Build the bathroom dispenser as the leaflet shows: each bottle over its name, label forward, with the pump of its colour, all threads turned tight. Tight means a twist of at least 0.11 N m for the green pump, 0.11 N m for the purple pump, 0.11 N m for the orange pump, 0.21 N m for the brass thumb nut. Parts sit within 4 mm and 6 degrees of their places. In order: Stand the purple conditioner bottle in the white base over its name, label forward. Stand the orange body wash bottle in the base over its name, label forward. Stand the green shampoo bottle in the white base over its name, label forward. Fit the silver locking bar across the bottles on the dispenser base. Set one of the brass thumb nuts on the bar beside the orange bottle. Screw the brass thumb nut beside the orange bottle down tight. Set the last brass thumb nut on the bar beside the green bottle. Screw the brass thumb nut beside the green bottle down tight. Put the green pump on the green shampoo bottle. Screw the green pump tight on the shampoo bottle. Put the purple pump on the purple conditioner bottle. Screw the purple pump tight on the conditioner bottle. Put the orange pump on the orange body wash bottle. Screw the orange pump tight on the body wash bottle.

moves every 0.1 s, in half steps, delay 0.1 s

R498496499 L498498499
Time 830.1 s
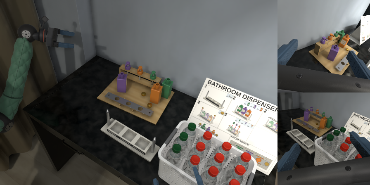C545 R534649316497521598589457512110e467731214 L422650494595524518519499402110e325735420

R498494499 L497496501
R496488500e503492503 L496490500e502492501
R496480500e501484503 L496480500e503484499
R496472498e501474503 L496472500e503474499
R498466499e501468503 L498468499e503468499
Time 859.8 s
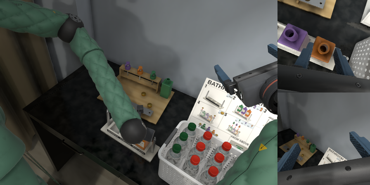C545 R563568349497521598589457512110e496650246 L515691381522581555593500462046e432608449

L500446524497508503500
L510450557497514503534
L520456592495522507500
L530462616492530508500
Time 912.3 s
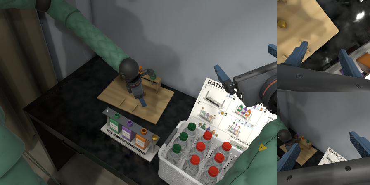C545 R563568349497521598589457512110e496650246 L514691431536593508518502402069e396593487

L478546624504496471500
L482550619505496474500
L490552603503496479500
L499548581502498486500
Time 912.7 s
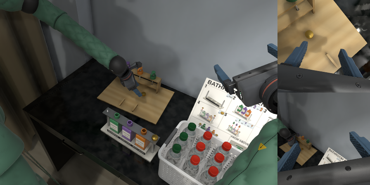C545 R563568349497521598589457512110e496650246 L510701457552584511521501402069e377599493

L505542553502498490500
L509528528
L506516511
hold
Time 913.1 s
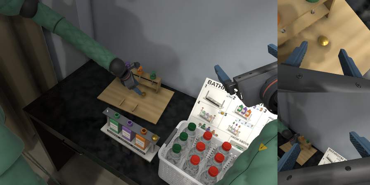C545 R563568349497521598589457512110e496650246 L512709467557581513522500402069e373604491

hold
hold
L506510501500500500472
L519526502
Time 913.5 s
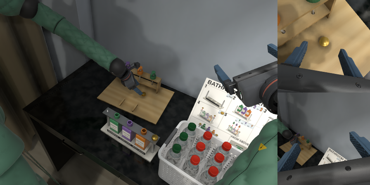C545 R563568349497521598589457512110e496650246 L512710467557581513522500402069e373604491

L526538501
L527540503
L523534503
L515524505
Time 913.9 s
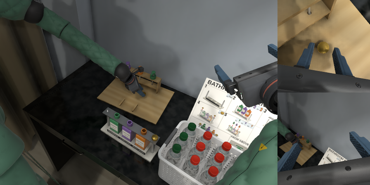C545 R563568349497521598589457512110e496650246 L518718468557581513522500402041e380608487

L507510503
hold
hold
hold
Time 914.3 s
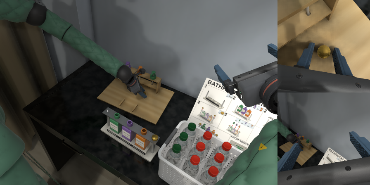C545 R563568349497521598589457512110e496650246 L520721468557581513522500402041e382610485

L498496499500500500460
L498498499500500500460
L498498499500500500461
L496498498
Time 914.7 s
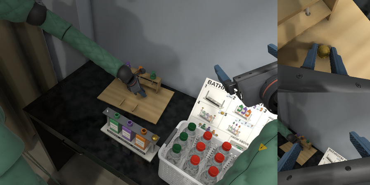C545 R563568349497521598589457512110e496650246 L520721468557581513522500402027e383610485

L496494498
L495480498
L492460492
L477436477500494500500
L461422454499488502500
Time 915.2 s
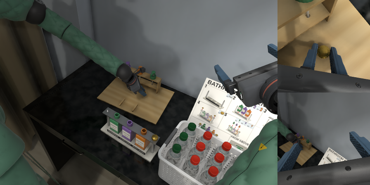C545 R563568349497521598589457512110e496650246 L519717468557581513522500402027e381608486

L442418433499482502500
L430420416499478502500
L421428406499474502500
L422434404500474500500
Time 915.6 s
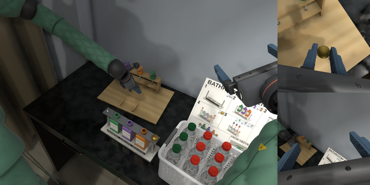C545 R563568349497521598589457512110e496650246 L508701455554582519533500406027e372606491

L418442403500474500500
L415448396500474500500
L413454396502472501500
L413464396503474499500
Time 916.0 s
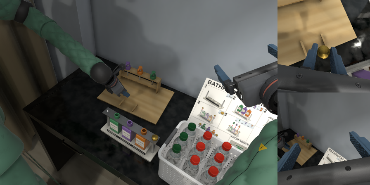C545 R563568349497521598589457512110e496650246 L492689435549582528550500413027e365611490

L424478409503480499500
L437494424501484498500
L456510446
L473518468
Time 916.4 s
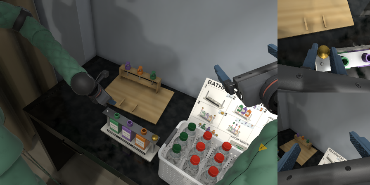C545 R563568349497521598589457512110e496650246 L476684416545581537563500422027e363620484

L486514487500498500500
hold
L498498499500500500500
hold
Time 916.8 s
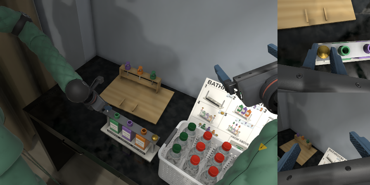C545 R563568349497521598589457512110e496650246 L473687412544581538565500424027e363624482

L496498498
L496500498
L497504501
L497506501
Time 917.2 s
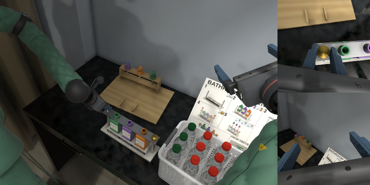C545 R563568349497521598589457512110e496650246 L473687412545581538564500423027e363624482

L498508499
L498510499
L498510499
L496510500
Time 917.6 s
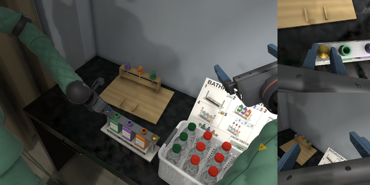C545 R563568349497521598589457512110e496650246 L473689412545581537564500423027e363624481

L498492499
hold
L498490499
hold
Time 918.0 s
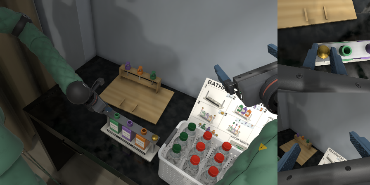C545 R563568349497521598589457512110e496650246 L474689412545581537564500423027e363624481

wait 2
L496500500
L496504500
L496508500
L496510500
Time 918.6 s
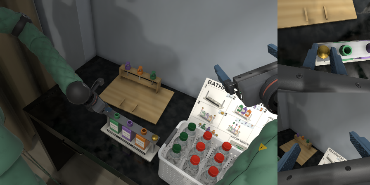C545 R563568349497521598589457512110e496650246 L473690412545581538564500423027e363625481

L496508500
L496504498
L496496498
hold
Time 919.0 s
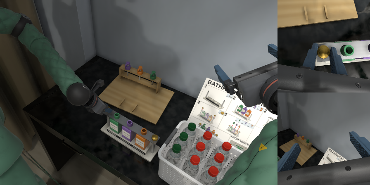C545 R563568349497521598589457512110e496650246 L473691412545581538564500423027e362625481

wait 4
L496498498500500500519
hold
hold
hold
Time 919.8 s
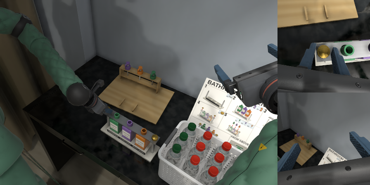C545 R563568349497521598589457512110e496650246 L473691412545581538564500423045e362625481

L497496501496494498500
L497494501485478494500
L497494501471456491500
L496494498454434495500
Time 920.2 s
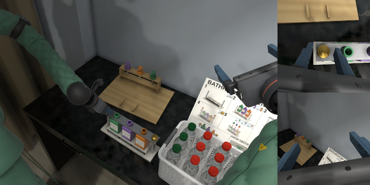C545 R563568349497521598589457512110e496650246 L473691412543583536572493431046e361627480

L495494498444418499500
L495496498441408505500
L495498498445404511500
L495500498451400516500
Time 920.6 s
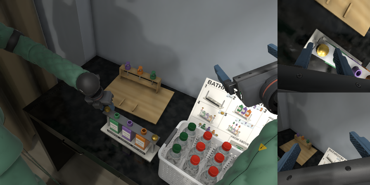C545 R563568349497521598589457512110e496650246 L473690412523595521597478491046e354639470

L495500496459400519500
L495500496468396519500
L495502498478392514500
L495506498490390507500
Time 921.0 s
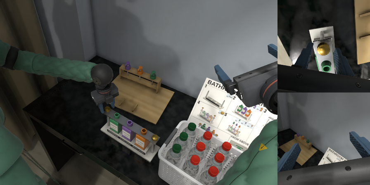C545 R563568349497521598589457512110e496650246 L472691411502600502577497564046e353653454

L496506498497388501500
L497504501502390501500
L498502499502390501500
L500500500503390499500
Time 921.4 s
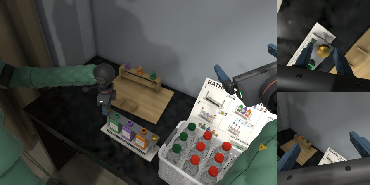C545 R563568349497521598589457512110e496650246 L472692411499600499506501600046e351665435

L500500500503396499500
L498498499503414499500
L498498499503440499460
L497496501503470499460
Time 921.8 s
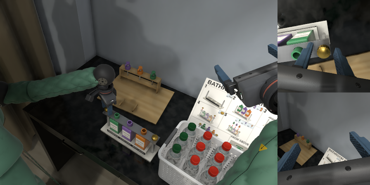C545 R563568349497521598589457512110e496650246 L472693411500600499442501581046e350673413

L497496501502492501460
L499496502500500500490
L499496502501510498490
L499496502501538498490
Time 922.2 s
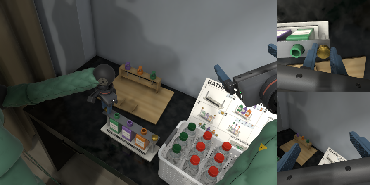C545 R563568349497521598589457512110e496650246 L472693411500600499436500577027e351674409

L499496502501568498500
L499496502501594498500
L500496500501608498500
L500496500503612499500
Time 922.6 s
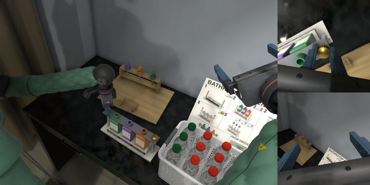C545 R563568349497521598589457512110e497650246 L472693411500600499482501598027e350670422

L500496500501616498500
L501496498500616500500
L499496497500616500500
L499496497501616498500
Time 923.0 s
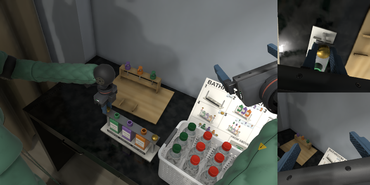C545 R563568349497521598589457512110e496650246 L472693411499600500560501580027e352660444

L499496497501614498500
L499496497501616498500
L497496497500614500500
L497496497500614500500
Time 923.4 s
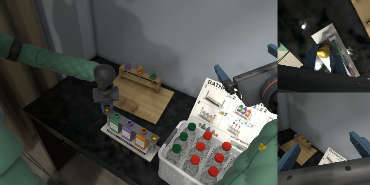C545 R563568349497521598589457512110e496650246 L472693411500600500600500510027e357647462

L497496497500614500500
L496496498500612500500
L496496498500612500500e533442543
L496496498500614500500
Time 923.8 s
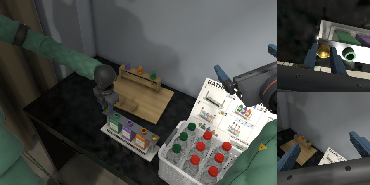C545 R563568349497521598589457512110e496650246 L472693411500600500574500433027e363633474

L496496498500612500500
L496496498500612500500
L496496498500608500500
L496494498500596500500
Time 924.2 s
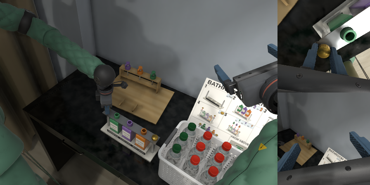C545 R563568349497521598589457512110e496650246 L472693411500600501503501400027e369621482

L496494498500574500500
L496494500500540500500
hold
hold
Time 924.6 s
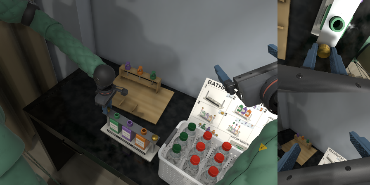C545 R563568349497521598589457512110e496650246 L472693411500600500459500409027e374612487

L496496500500500500500
hold
hold
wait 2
L496496498500494500511
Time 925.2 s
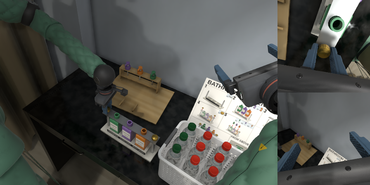C545 R563568349497521598589457512110e496650246 L472693411500600500459500409027e374612487

L496494498500484500500
L497494501500456500500
L499496502500426500500
L497500501500402500500
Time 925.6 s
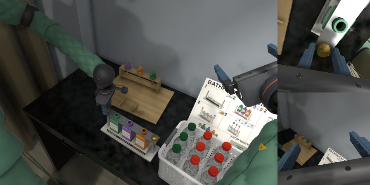C545 R563568349497521598589457512110e496650246 L472693411500600500479500402038e373614486

L498498499500392500500
L497498501500390500500
L497498501501388498500
L496498500501384498500
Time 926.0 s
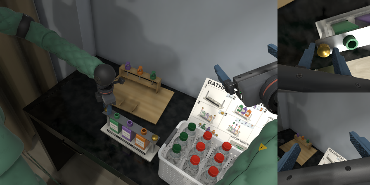C545 R563568349497521598589457512110e496650246 L472693411500600500554500416038e367625480

L498498499500384500500e475568447
L498498499500384500500
L498500499502388501500
L498498499502388501500
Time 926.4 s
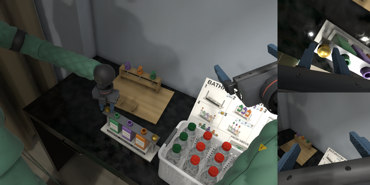C545 R563568349497521598589457512110e496650246 L472693411500600500599500483038e360638470

L498498499500386500500
L496498500501386498500
L496498498503388499500e486560419
L498498499502386501500
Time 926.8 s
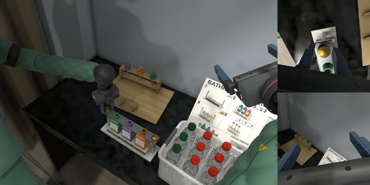C545 R563568349497521598589457512110e496650246 L472693411500600500579500562038e355651457

L498498499500388500500
L498498499500386500500
L498498499502388501500
L498498499502386501500
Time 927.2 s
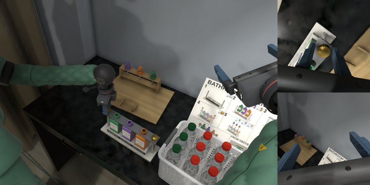C545 R563568349497521598589457512110e496650246 L472693411500600499508501600038e351663438

L498498499503388499500
L498498499503390499500
L498496499501388498500
L499496497500388500500
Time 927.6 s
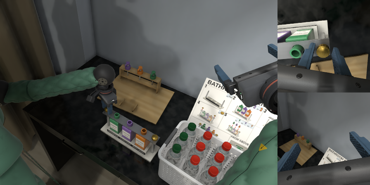C545 R563568349497521598589457512110e496650246 L472693411500600499432500573038e350673415

L500496500502390501500
L500498500502396501500
L500498500503410499462
L500496500503444499500
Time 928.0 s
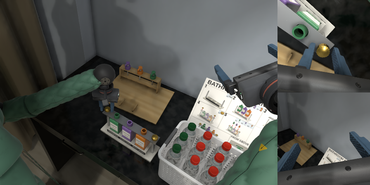C545 R563568349497521598589457512110e496650246 L472693411499600499400500504038e354678388

L500494500503482499500
L497496501502530501500
L498496499501570498500e489496589
L498496499501598498500
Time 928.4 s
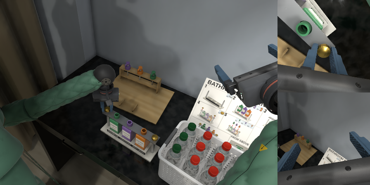C545 R563568349497521598589457512110e496650247 L472693411499600500400500502027e356678382

L497496501500614500500
L497496501500620500500
L499496502500620500500
L499496502502620501500
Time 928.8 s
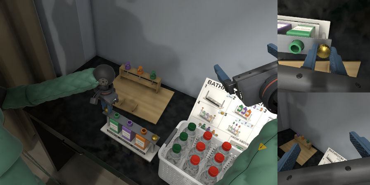C545 R563568349497521598589457512110e497650246 L472693411500600499431500573026e351675407

L500496500503622499500
L500496500501620498500
L500496500501618498500
L498496499501620498500
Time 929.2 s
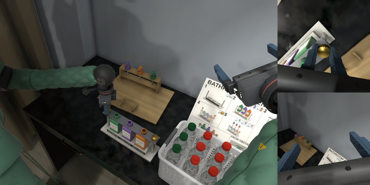C545 R563568349497521598589457512110e496650246 L472693411500600500509500600026e351666432

L498496499500622500500
L498496499500620500500
L498496499501620498500
L498496499501618498500
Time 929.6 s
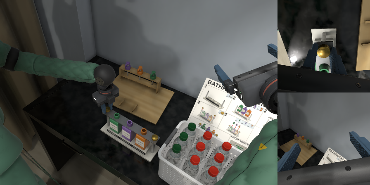C545 R563568349497521598589457512110e496650246 L472693411500600499581501558026e354654453

L498496499501622498500
L498496499501618498500
L498496499501620498500
L498496499501620498500
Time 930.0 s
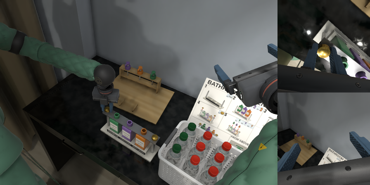C545 R563568349497521598589457512110e496650246 L472693411500600499597500476026e359640468

L498496499501618498500
L498496499501618498500
L498496499500618500500
L498496499500616500500e538442532
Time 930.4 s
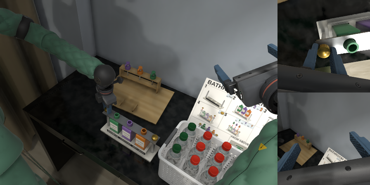C545 R563568349497521598589457512110e496650246 L472693411500600500545500411026e366626479

L498496499500616500500
L497496501501604498500
L497496501501584498500
L497496501500548500500
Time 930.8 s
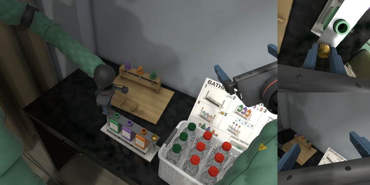C545 R563568349497521598589457512110e496650246 L472693411500600500469500405026e373614486

L497496501500518500500
hold
hold
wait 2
L497496501500496500511
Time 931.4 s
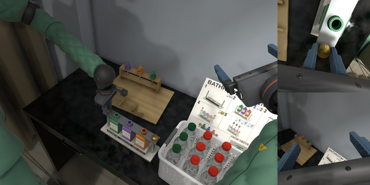C545 R563568349497521598589457512110e496650246 L472693411500600500456500410026e375610487

L497496501500486500500
L497496501500458500500
L498496499500428500500
L496498498500406500500
